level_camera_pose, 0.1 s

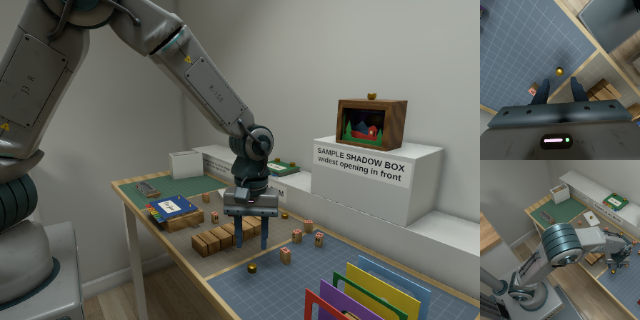R 20 337 556, 0 100 1, -99 0 14, 42. Base. Camera 408, 0 26 96, 100 2 0
R505584389500600501401500514042 B500500500

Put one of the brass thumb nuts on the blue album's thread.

R505585389500600501401500515042
